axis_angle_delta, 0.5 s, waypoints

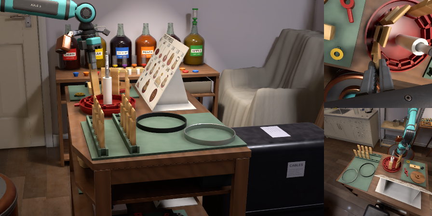R 641 -101 169, 9 -9 -99, 34 -93 12, 7. Camera 155 -1996 594, 37 88 -30, 92 -39 1

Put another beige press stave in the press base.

position: -0.1 -0.1 -0.3; rotation: 0.52 0.83 -0.20 1.6; gripper: 0.0
